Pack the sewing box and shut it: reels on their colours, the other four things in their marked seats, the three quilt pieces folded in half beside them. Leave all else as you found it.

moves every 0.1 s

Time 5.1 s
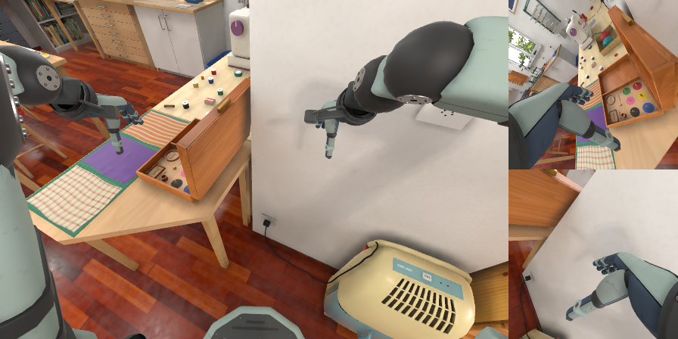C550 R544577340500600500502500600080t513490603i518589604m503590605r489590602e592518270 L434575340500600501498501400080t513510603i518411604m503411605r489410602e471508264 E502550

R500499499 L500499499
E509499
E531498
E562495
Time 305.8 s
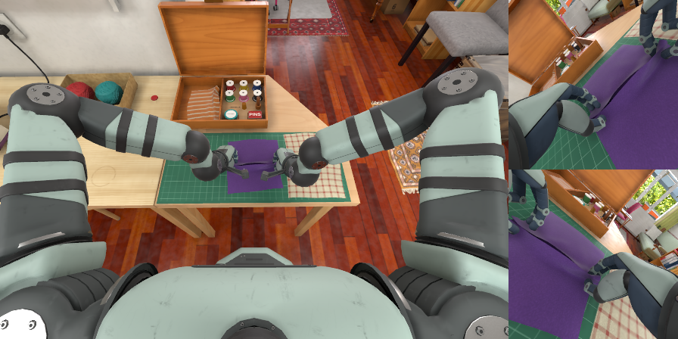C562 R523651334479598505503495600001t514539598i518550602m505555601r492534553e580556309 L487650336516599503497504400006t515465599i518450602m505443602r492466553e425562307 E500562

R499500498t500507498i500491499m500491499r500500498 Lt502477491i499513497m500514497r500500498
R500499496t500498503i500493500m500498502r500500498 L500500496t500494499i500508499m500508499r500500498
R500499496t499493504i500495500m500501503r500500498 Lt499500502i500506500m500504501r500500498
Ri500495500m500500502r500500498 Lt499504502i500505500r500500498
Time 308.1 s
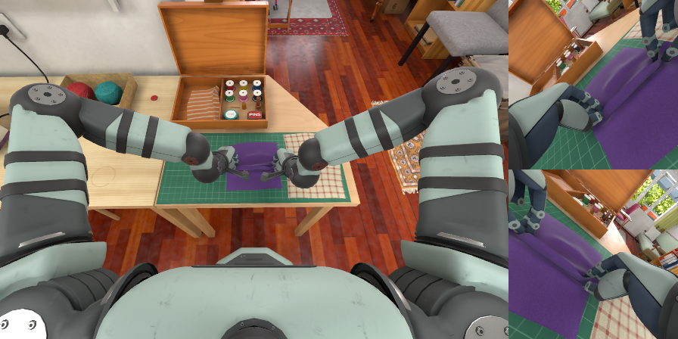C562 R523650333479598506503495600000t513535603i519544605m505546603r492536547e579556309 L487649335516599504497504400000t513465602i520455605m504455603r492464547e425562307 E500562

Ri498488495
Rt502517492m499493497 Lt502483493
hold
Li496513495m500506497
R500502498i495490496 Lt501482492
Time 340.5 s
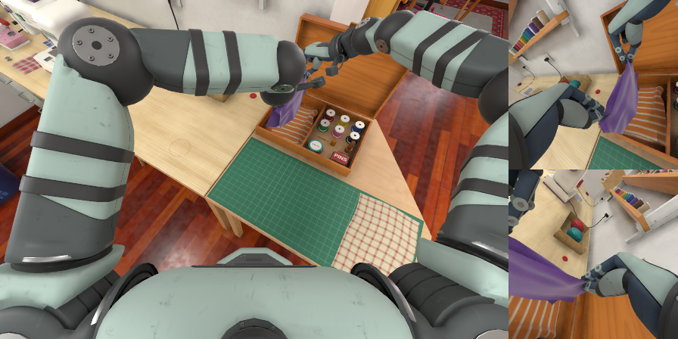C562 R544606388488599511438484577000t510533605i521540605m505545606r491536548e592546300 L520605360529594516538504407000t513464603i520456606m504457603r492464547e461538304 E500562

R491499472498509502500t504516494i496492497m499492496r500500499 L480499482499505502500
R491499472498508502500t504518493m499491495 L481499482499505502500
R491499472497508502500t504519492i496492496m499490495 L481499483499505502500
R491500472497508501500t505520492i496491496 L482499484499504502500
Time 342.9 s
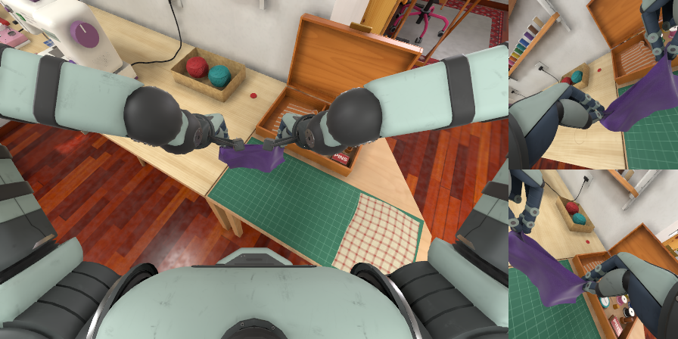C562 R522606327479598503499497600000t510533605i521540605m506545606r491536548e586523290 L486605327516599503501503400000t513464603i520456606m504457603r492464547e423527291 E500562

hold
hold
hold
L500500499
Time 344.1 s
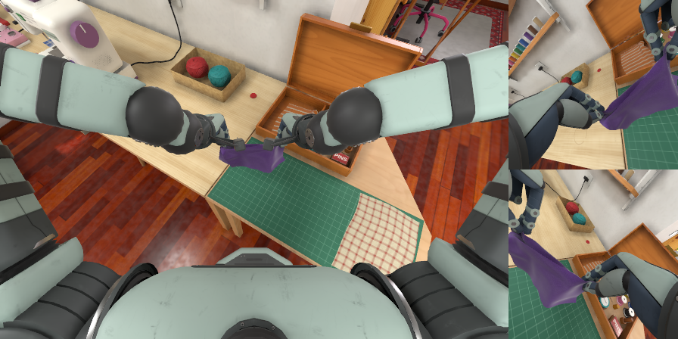C562 R522606327479598503499497600000t510533605i521540605m506545606r491536548e586523290 L486605327516599503501503400000t513464603i520456606m504457603r492464547e423527291 E500562

B497502494
B491505481
B485509467
B479512454
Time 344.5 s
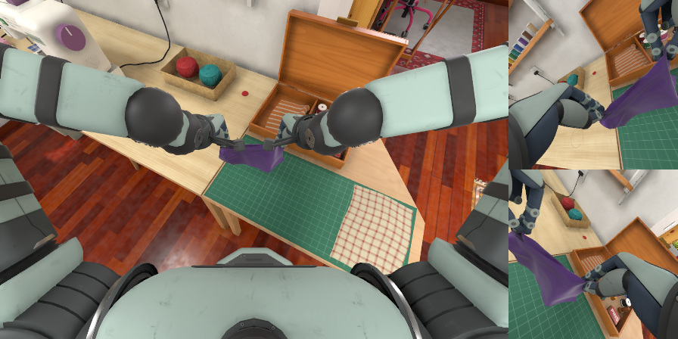C562 R522606327479598503499497600000t510533605i521540605m506545606r491536548e585523291 L486605326516599503501503400000t513463603i520456606m504457603r492464547e422527290 E500562

B475515443
R500499498 B471518434
B469520429
B467520426
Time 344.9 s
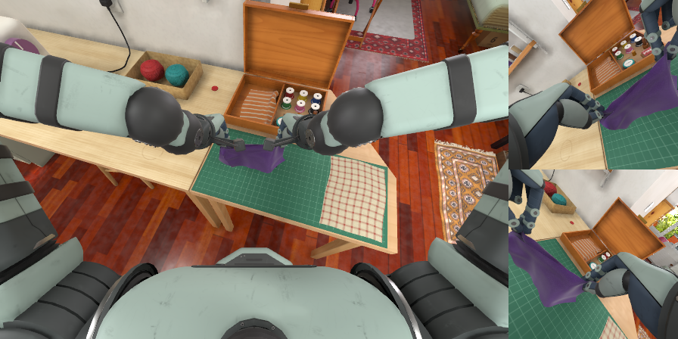C562 R522606327479598503499497600000t510533605i521540605m506545606r491536548e585523294 L486605327516599503501503400000t513463603i520457606m504457603r492464547e422527290 E500562

B468520427
B470519431
B473517437
B476514446
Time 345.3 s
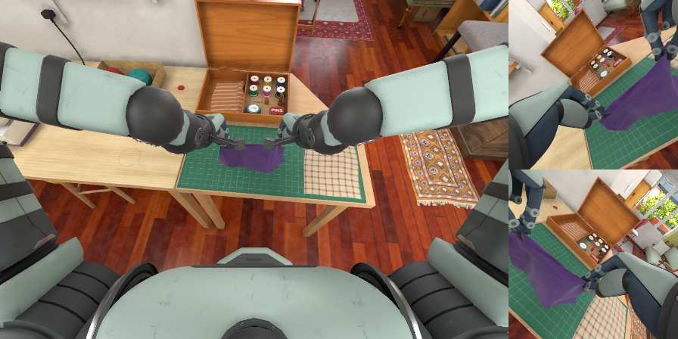C562 R522606328479598503499497600000t510533605i521540605m506545606r491536548e585524293 L486605327516599503501503400000t513463603i520457606m504457603r492464547e422527291 E500562

B481511458
B487508472
B494504486
hold
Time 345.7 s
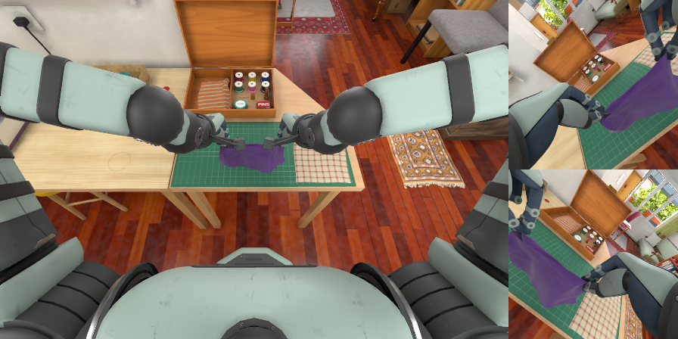C562 R522606328479598503499497600000t510533605i521540605m506545606r491536548e586524291 L486605327516599503501503400000t513463603i520457606m504456603r492464547e423527292 E500562

hold
hold
hold
hold
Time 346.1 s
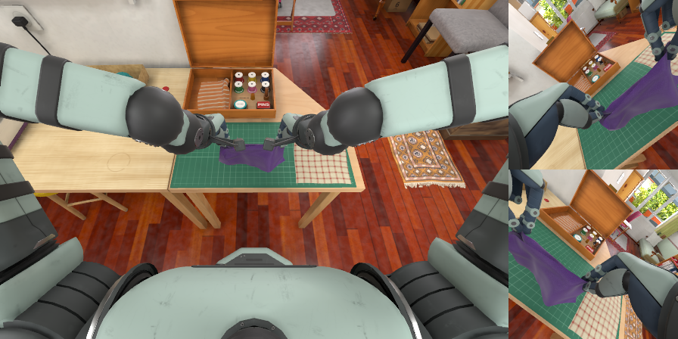C562 R522606327479598503499497600000t510533605i521540605m506545606r491536548e586523290 L486605327516599503501503400000t513463603i520457606m504456603r492464547e423527291 E500562

hold
hold
hold
hold
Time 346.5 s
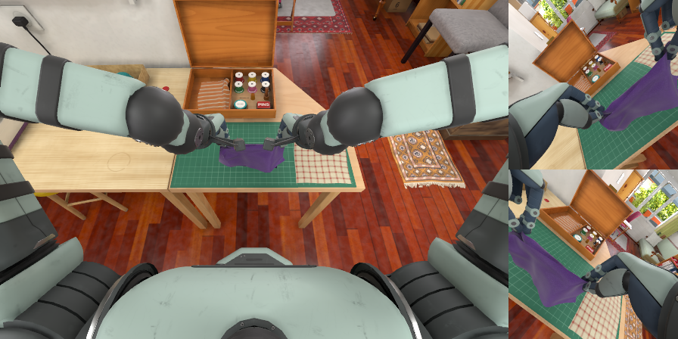C562 R522606327479598503499497600000t510533605i521540605m506545606r491536548e586523290 L486605327516599503501503400000t513463603i520457606m504456603r492464547e423527291 E500562

hold
hold
hold
hold
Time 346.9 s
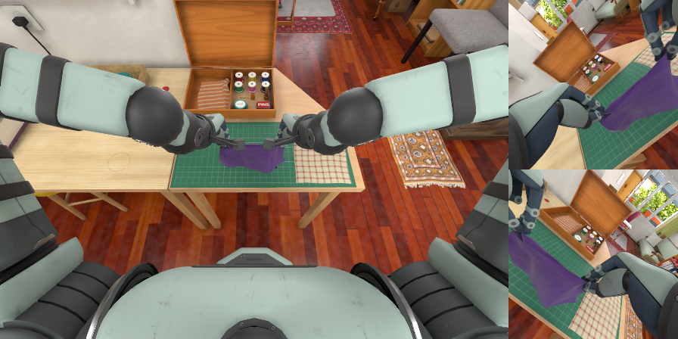C562 R522606327479598503499497600000t510533605i521540605m506545606r491536548e586523290 L486605327516599503501503400000t513463603i520457606m504456603r492464547e423527291 E500562

hold
hold
hold
hold
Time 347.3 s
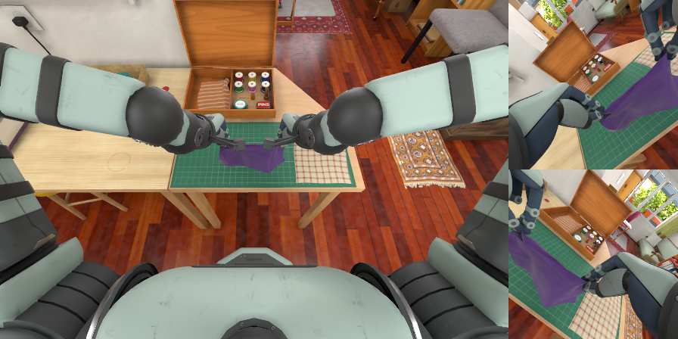C562 R522606327479598503499497600000t510533605i521540605m506545606r491536548e586523290 L486605327516599503501503400000t513463603i520457606m504456603r492464547e423527291 E500562

hold
hold
hold
hold
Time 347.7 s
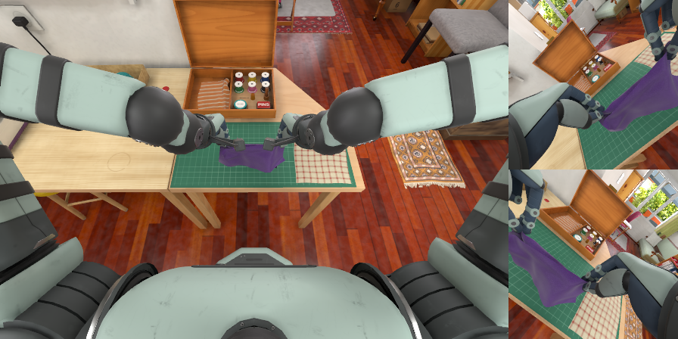C562 R522606327479598503499497600000t510533605i521540605m506545606r491536548e586523290 L486605327516599503501503400000t513463603i520457606m504456603r492464547e423527291 E500562

hold
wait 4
R500510499 L500510499
R500520499 L500521498
R500524499 L500524499
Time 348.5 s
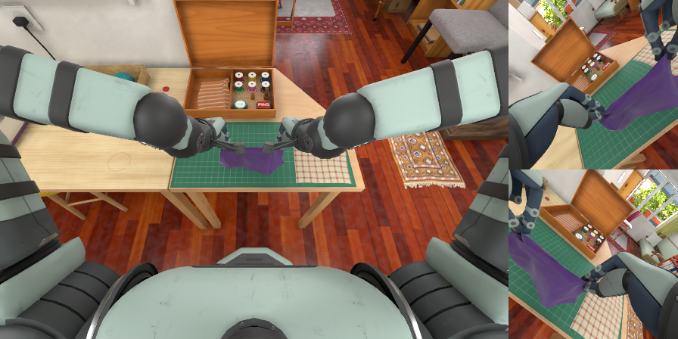C562 R522610327480598503499497600000t510533605i521540605m506545606r491536548e585525293 L486610327516599503501503400000t513463603i520457606m504456603r492464547e424529294 E500562

R500522499 L500521500
R500519499 L500518499
R501516499 L500516499
R500513501 L501514501
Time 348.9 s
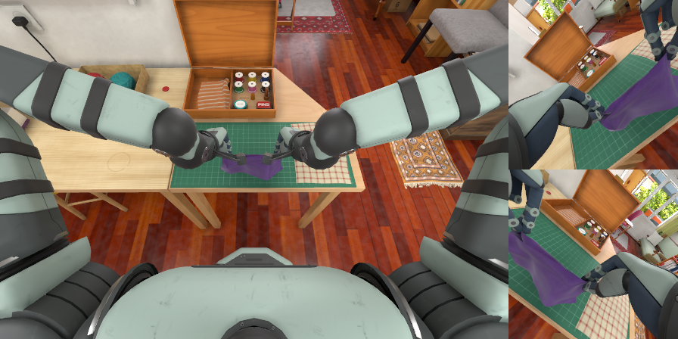C562 R522619327480598503499497600000t510533605i521540605m506545606r491536548e582530297 L486618327516599503501503400000t513463603i520457606m504456603r492464547e426533297 E500562

R500511504 L500512503
R500510506 L500510506
R500509508 L500509509
R500508511 L500508511
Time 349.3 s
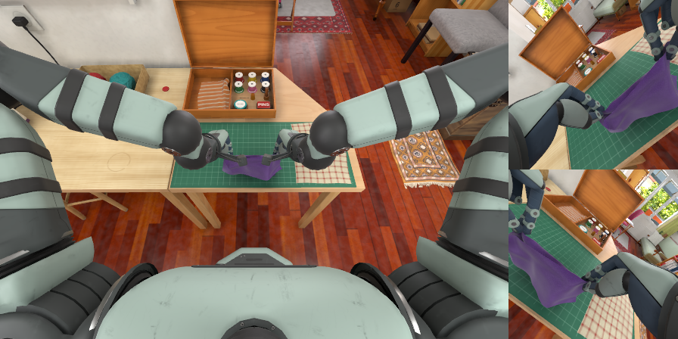C562 R522624330480598503499497600000t510533605i521540605m506545606r491536548e582534300 L486623329516599503501503400000t513463603i520457606m504456603r492464547e427538300 E500562

R500508515 L500508514e494515505
R500508517 L500508517
R500509519e506516506 L500509519
R500510520 L500511520
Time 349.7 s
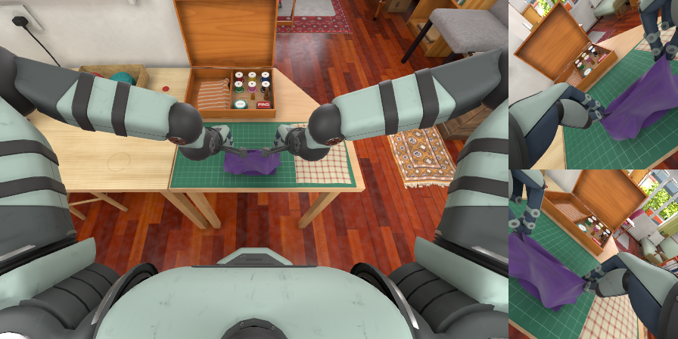C562 R522627337480598503499497600000t510533605i521540605m506545606r491536548e584539302 L486627336516599503501503400000t513463603i520457606m504456603r492464547e425543302 E500562

R500512521 L500513521
R499514522 L500514522
R499515522 L500515522
R499516523 L500516522
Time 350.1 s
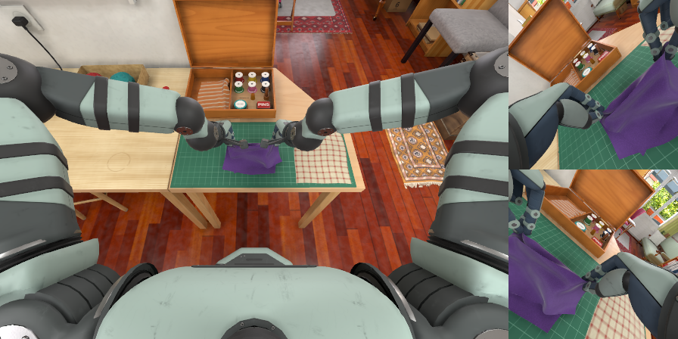C562 R522633346480598503499497600000t510533605i521540605m506545606r491536548e583546305 L486633346516599503501502400000t512463603i520457606m504456603r492464547e425549304 E500562

R499518523 L500518522
R500518522 L500518522
R500516520 L500516521
R500513518 L500513518
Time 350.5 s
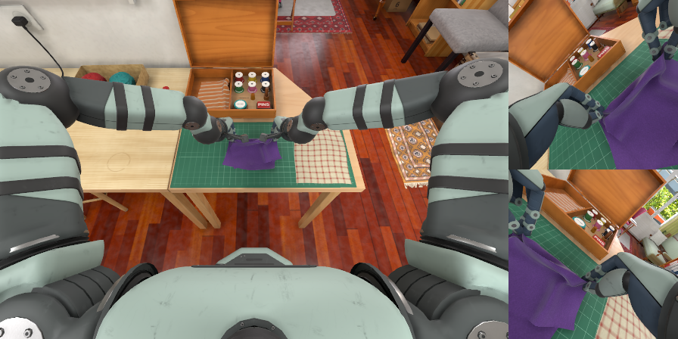C562 R522641356480598503499497600000t510533605i521540605m506545606r491536548e581552308 L486641356516599502501502400000t512463603i520457606m504456603r492464547e427555306 E500562

R500510516 L500511515
R500508513 L500508513
R499506512 L500506512
R499504511 L500504511e502510502
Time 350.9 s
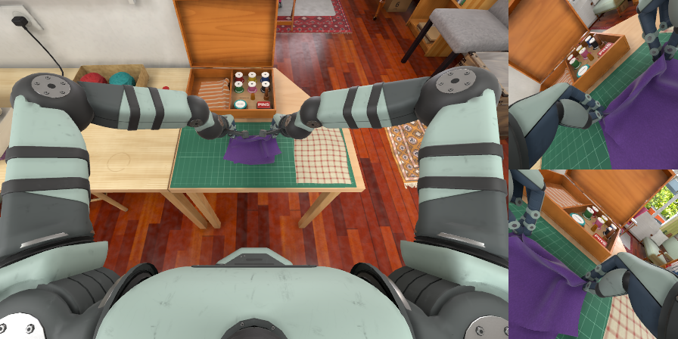C562 R521646364480598502499497600000t510533605i521540605m506545606r491536548e578556309 L485645363516599503501502400000t512463603i520457606m504456603r492464547e429559308 E500562

R500503510 L500504510e502510502
R500502509 L500503509e504506502
R500501507501500501500 L500501508
R500500503
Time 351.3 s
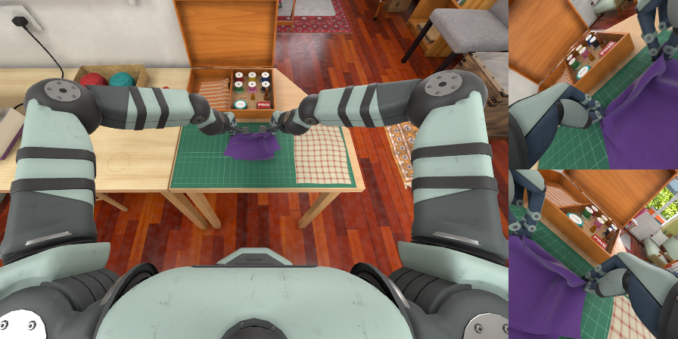C562 R521648368479598503499497600000t510533605i521540605m506545606r491536548e577558310 L485647368516599503501502400000t512463603i520457606m504456603r492464547e430561309 E500562

R501500501500500500500
hold
hold
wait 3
R501499499
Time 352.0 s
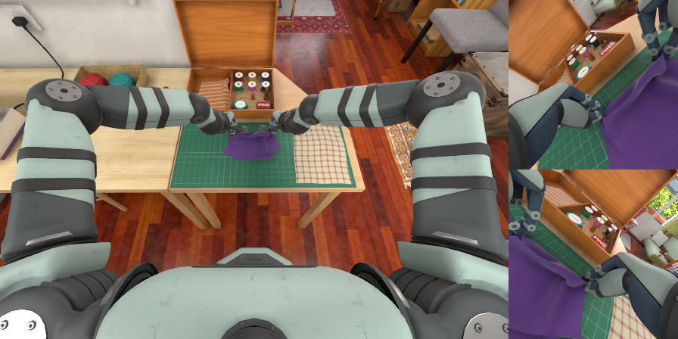C562 R521648369479598503499497600000t510533605i521540605m506545606r491536548e577558310 L485647368516599503501503400000t512463603i520457606m504456603r492464547e430561309 E500562

hold
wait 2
Rt503508497i499497499m499497498r500499501 Lt502491496i498508497m501502499
Rt503497500i501509502m500506500r501498503 Lt501503500i500497500m501493502r500501503
Rt503485500i501518502m500516500r500499504 Lt500518501i500485501m501483502r500502507
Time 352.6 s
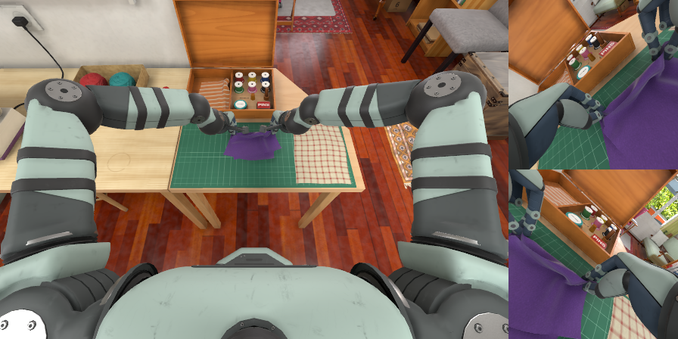C562 R522648369479598503499497600001t511532605i521543606m505548606r491535550e577558310 L485647368516599503501503400000t513465603i520455606m505453604r492465549e430561309 E500562

Rt502481500i500522501m500519500r500499505 Lt500522502i500484500m500480502r500501506
Ri499518499r500500505 Lt500519501i500482499r500501505
Rr500499504 Lr500500503
Ri499505499 Lt500504500i500494499m500498500
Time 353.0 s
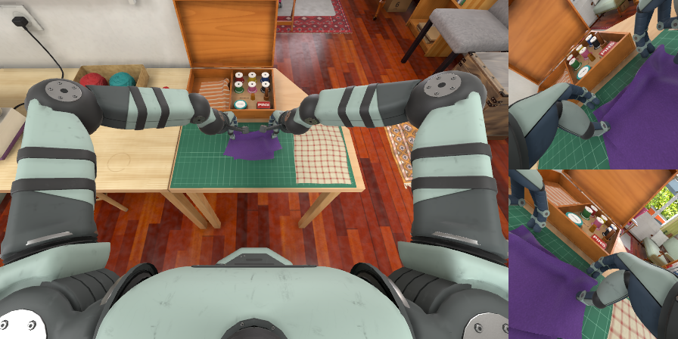C562 R522648369479598503499497600036t512515605i520564606m505565606r491534555e577558310 L485647368516599503501503400037t513485604i520436605m505436605r492466555e430561309 E500562

hold
hold
hold
hold
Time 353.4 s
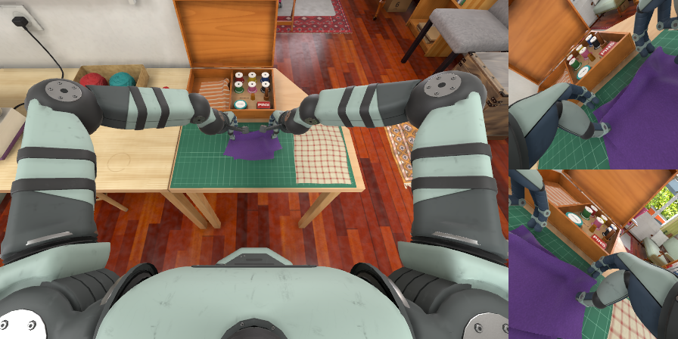C562 R522648369479598503499497600038t512514605i520565605m505565606r491534556e577558310 L485647368516599503501503400038t513486605i520435605m505435605r492466556e430561309 E500562

R500498499
R500497499 L500497499
R500496499 L500495499
R500494499 L500493499
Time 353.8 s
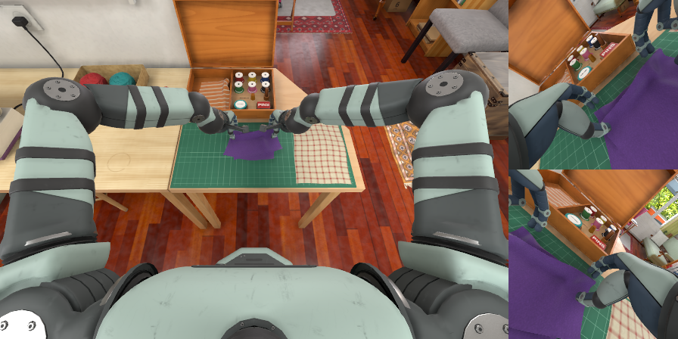C562 R522647369479598503499497600038t512514605i520565605m505565606r491534556e577558310 L485646368516599503501503400038t513486605i520435605m505435605r492466556e430561309 E500562

R500491499e502499499 L500491499
R500489499 L500490499
R500488499 L500489499
R500491499 L500491499
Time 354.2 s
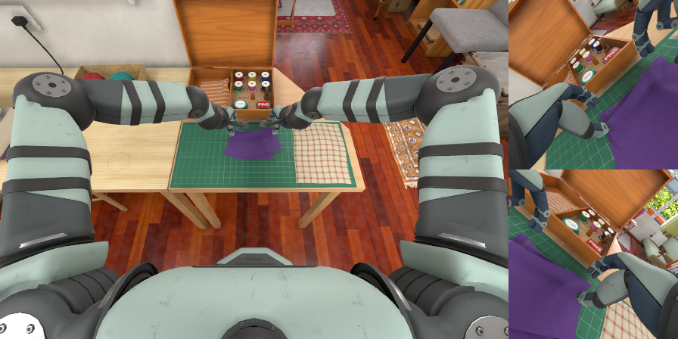C562 R522642369479598503499497600038t512514605i520565605m505565606r491534556e578555309 L485642368516599503501503400038t513486605i520435605m505435605r492466556e430558308 E500562

hold
R500499499
R500499499
hold
R500499497500499500500 L501499497
R501499495499498500500 L502499493
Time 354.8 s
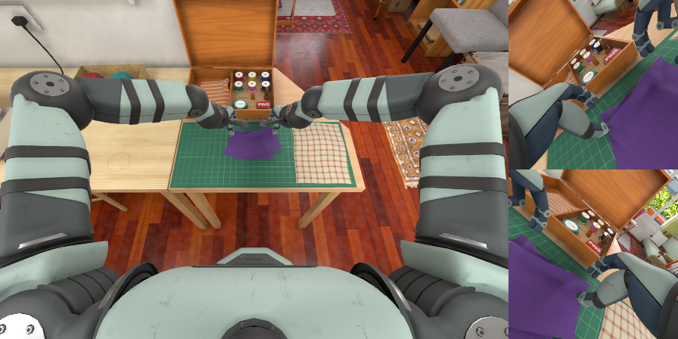C562 R522642368479598503498497600038t512514605i520565605m505565606r491534556e579555309 L485641368516599503501502400038t513486605i520435605m505435605r492466556e430557308 E500562

R501499492498496500500 L503499488498499500500
R502499488497494500500 L503499483497499500500
R502498486497492499500 L504499479497499500500
R502498485497491499500 L505499477497499500500
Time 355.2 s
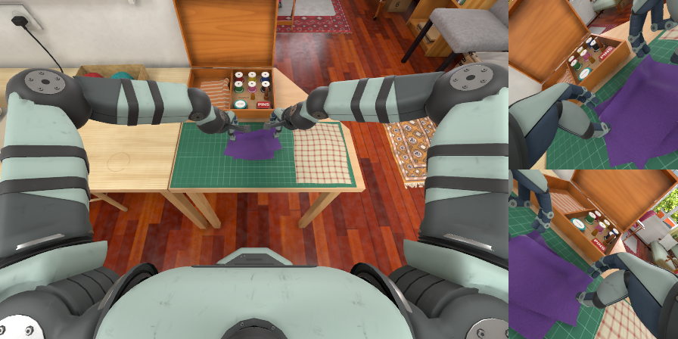C562 R522642364480598497490501599038t512514605i520565605m505565606r491534556e581553308 L487641361516599500502499400038t513486605i520435605m505435605r492466556e430556307 E500562

R502499485497492500500 L505499477497499500500
R502499485496492500500 L505499478496499500500
R502499486496491499500 L505500478496499500500
R501500488496491499500 L504502478496499500500
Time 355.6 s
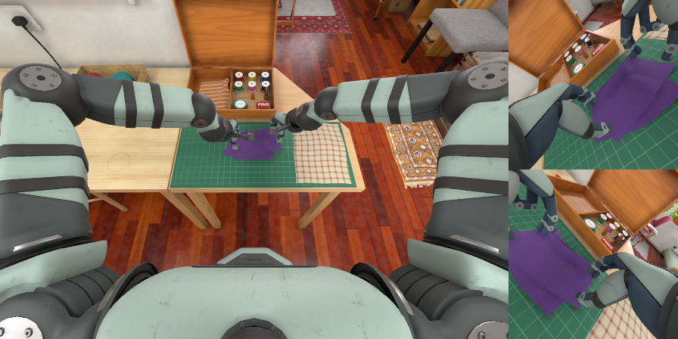C562 R523641358482598489477506597038t512514605i520565605m505565606r491534556e585551306 L489641352516599495504494400038t513486605i520435605m505435605r492466556e430554307 E500562

R501505490497494500500 L503506482
R501511492499497500500 L502511488
R500515494 L500513492e501512503
R500513497 L500510495
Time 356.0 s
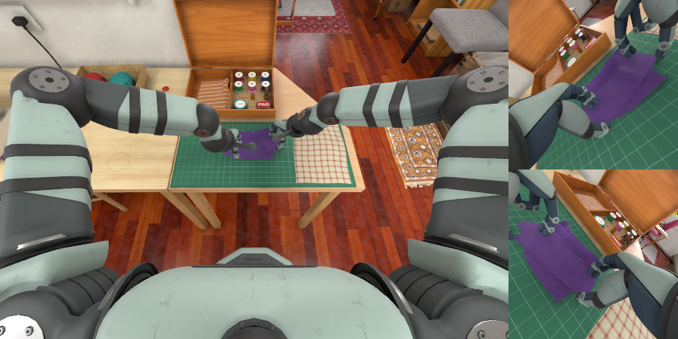C562 R523646355483597486471509595038t512514605i520565605m505565606r491534556e586554306 L490645346516598493505492400038t513486605i520435605m505435605r492466556e431556308 E500562

R500507499 L499506497
hold
R500500499
hold
hold
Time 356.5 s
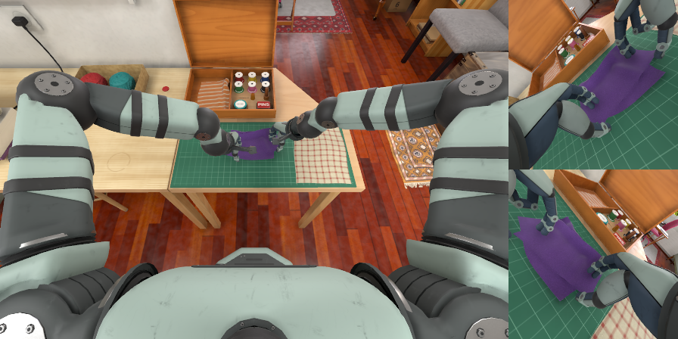C562 R523648354483597486471509595038t512514605i520565605m505565606r491534556e585555307 L490647346516598493504492400038t513486605i520435605m505435605r492466556e431558308 E500562

R500499499
hold
R500500499 L500500499
R500502499 L500502499
R500503499 L500504499
R500504499 L500504499
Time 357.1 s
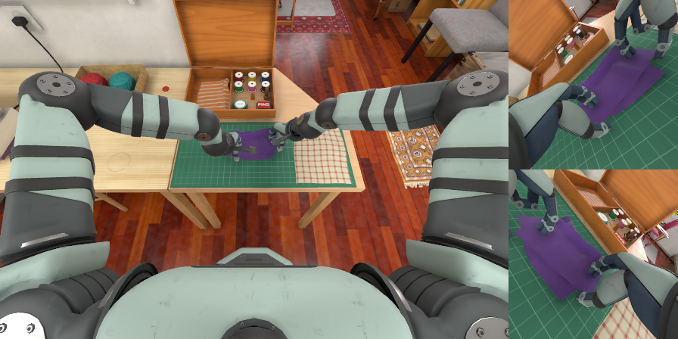C562 R523649354483597486471509595038t512514605i520565605m505565606r491534556e585555307 L490648346516598493504492400038t513486605i520435605m505435605r492466556e431558309 E500562

R500503499 L500503499
R499502499 L500502499
R499501499 L500502498
hold
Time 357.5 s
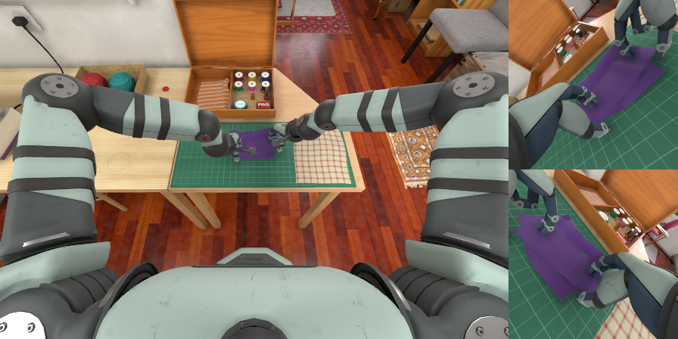C562 R523650355483597486471509595038t512514605i520565605m505565605r491534556e585556307 L490649346516598493505492400038t513486605i520435605m505436605r492466556e431559309 E500562

hold
hold
R499500496 L499501497
R498500493 L499501495499500500500
R498500490 L498501493
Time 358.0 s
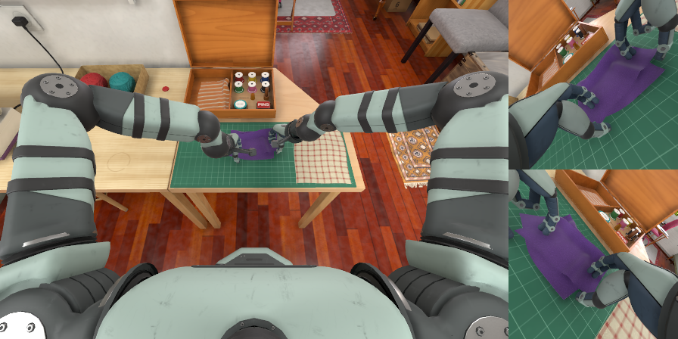C562 R523650353483598486471508595038t512514605i520565605m505565605r491534556e585556307 L490649346516598493505492400039t513486605i520435605m505435605r492466556e431559309 E500562

R497500487e504503499 L498501491
R497500486e504503499 L497501490
R497501486 L497501489
R496500486m500499500 L497501489
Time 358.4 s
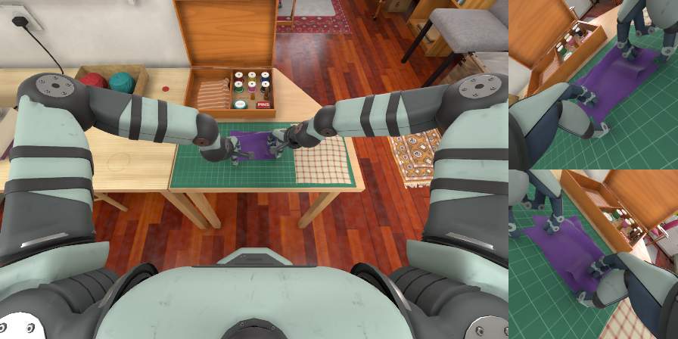C562 R522650348483598486471508595038t512514605i520565605m505565605r491534556e586556307 L489649342516598493505492400039t513486605i520435605m505435605r492466556e430559308 E500562

R496500485 L497501490
R496500485 L497501490
R496500486 L497501490
R496500488 L497501491m500501501
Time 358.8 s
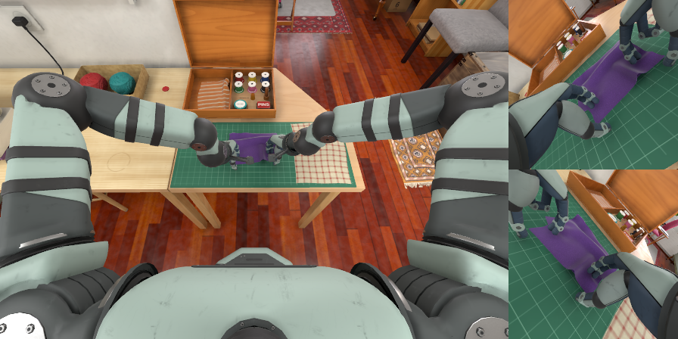C562 R520650342483598486471508595038t512514605i520565605m505565605r491534556e587556307 L488649339516598493505492400039t513486605i520435605m505435605r492466556e429558308 E500562

R497500490 L498501492
Lm500502500
hold
Lm500504499
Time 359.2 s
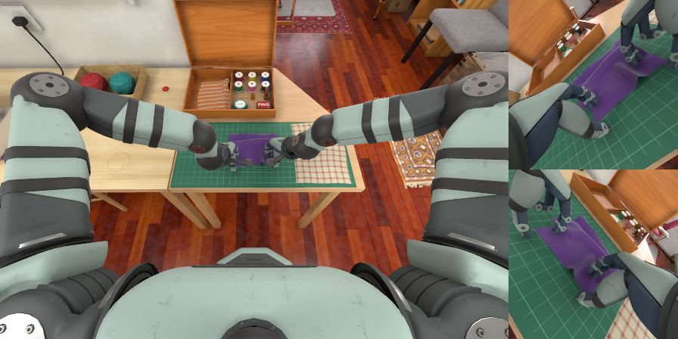C562 R520650340483598486471508595038t512514605i520565605m505564605r491534556e586555307 L488649337516598493505492400039t513486605i520435605m506434605r492466556e429558308 E500562

hold
Lm499504500
L499501498m499503500
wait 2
R500501498503500501500 L499502498502500500500
R500502498506500502500 L499503497505500501500
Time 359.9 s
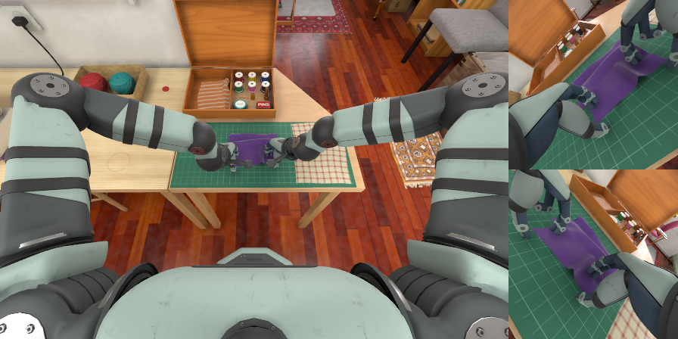C562 R520650340482598489471505596038t512514605i520565605m505564605r491534556e587556306 L488649337516599495504495400038t513486605i520435605m505436605r492466556e429558308 E500562

R500503497507500502500 L500503497507499501500
R500503498507500502500m500501500 L500504497507500500500
R500503498506500502500 L499504497506500500500
R500503498506500502500 L499504497506500500500
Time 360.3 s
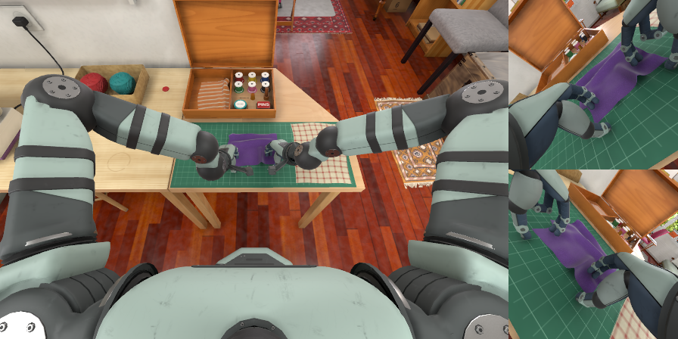C562 R520651340479598498471496596038t512514605i520565605m505564605r491534556e589558306 L488650337516599505505504400038t513486605i520435605m505437605r492466556e431560309 E500562

hold
Rt501500500 Lm500499500
R500504500501500500500 Lm500498500
hold
